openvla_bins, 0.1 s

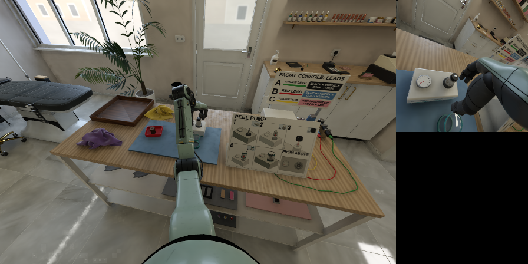R -5 -74 881, 0 74 67, 68 -49 54, 71, tips 19 12 149, 31 102 150, 8 102 150, -13 48 79. Camera 691, 0 -75 -66

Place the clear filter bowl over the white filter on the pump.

126 140 122 128 120 121 166 128 128 128 128 128 128 128 128 128 128 128 128
